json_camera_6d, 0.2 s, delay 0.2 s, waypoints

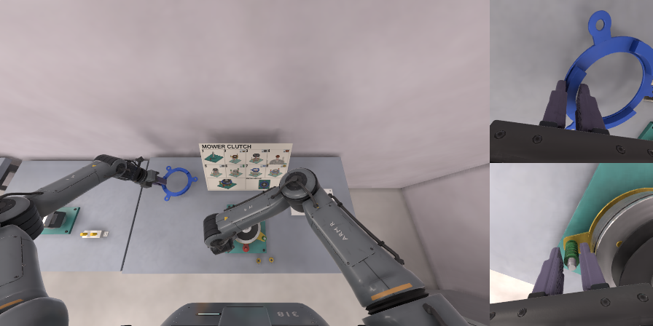R -80 348 747, 0 39 92, 79 -56 24, 25. L -437 103 862, 29 34 90, 95 -23 -22, 18. Base. Head 0 67. Camera 901, 0 -39 -92
{"right": {"position": [-0.080, 0.348, 0.747], "rotation": [-0.609, -0.730, 0.310, 0.793, -0.561, 0.238], "gripper": 0.025}, "left": {"position": [-0.437, 0.103, 0.862], "rotation": [-0.131, -0.913, 0.387, 0.948, -0.229, -0.219], "gripper": 0.018}, "base": [0.000, 0.000, 0.000], "head": [-0.001, 1.169]}

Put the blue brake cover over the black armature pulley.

{"right": {"position": [-0.080, 0.337, 0.720], "rotation": [-0.609, -0.731, 0.308, 0.793, -0.561, 0.237], "gripper": 0.025}, "left": {"position": [-0.357, 0.133, 0.806], "rotation": [0.008, -0.920, 0.391, 0.940, -0.126, -0.317], "gripper": 0.000}, "base": [0.000, 0.000, 0.000], "head": [-0.002, 1.169]}
